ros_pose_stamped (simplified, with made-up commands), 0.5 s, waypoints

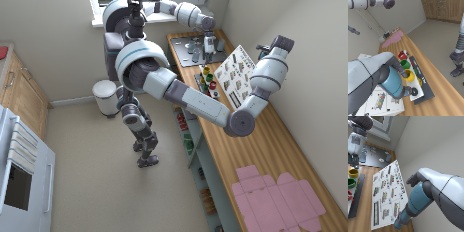R 723 -194 1230, 1 0 -100, 64 77 0, 119, tips 21 -14 152, 30 130 154, 6 130 155. L 552 135 1038, 1 -1 -100, 8 100 -1, 18, tips 21 -31 153, 23 -85 155, 9 -54 93. Base. Camera -134 -870 2012, 24 51 -83, 94 -34 7
right_pose: {position: {x: 0.7234, y: -0.1942, z: 1.2296}, orientation: {x: 0.338, y: 0.941, z: -0.001, w: 0.004}}
right_gripper: {position: 0.1190}
right_thumb: {thumb_x: 0.0213, thumb_y: -0.0136, thumb_z: 0.1519}
right_index: {index_x: 0.0299, index_y: 0.1296, index_z: 0.1536}
right_middle: {middle_x: 0.0058, middle_y: 0.1303, middle_z: 0.1545}
left_pose: {position: {x: 0.5519, y: 0.1346, z: 1.0375}, orientation: {x: 0.042, y: 0.999, z: -0.003, w: 0.004}}
left_gripper: {position: 0.0183}
left_thumb: {thumb_x: 0.0210, thumb_y: -0.0309, thumb_z: 0.1531}
left_index: {index_x: 0.0227, index_y: -0.0852, index_z: 0.1548}
left_middle: {middle_x: 0.0088, middle_y: -0.0540, middle_z: 0.0931}
base: {forward: 0.0000, left: 0.0000, turn_left: 0.000}

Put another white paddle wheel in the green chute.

right_pose: {position: {x: 0.7236, y: -0.1941, z: 1.2298}, orientation: {x: 0.338, y: 0.941, z: -0.002, w: 0.004}}
right_thumb: {thumb_x: 0.0212, thumb_y: -0.0135, thumb_z: 0.1519}
right_index: {index_x: 0.0300, index_y: 0.1295, index_z: 0.1536}
left_pose: {position: {x: 0.6058, y: 0.3223, z: 1.0216}, orientation: {x: 0.038, y: 0.999, z: 0.003, w: 0.003}}
left_gripper: {position: 0.0184}
left_thumb: {thumb_x: 0.0211, thumb_y: -0.0307, thumb_z: 0.1531}
left_index: {index_x: 0.0226, index_y: -0.0851, index_z: 0.1547}
left_middle: {middle_x: 0.0088, middle_y: -0.0540, middle_z: 0.0932}
base: {forward: -0.0001, left: 0.0000, turn_left: 0.000}
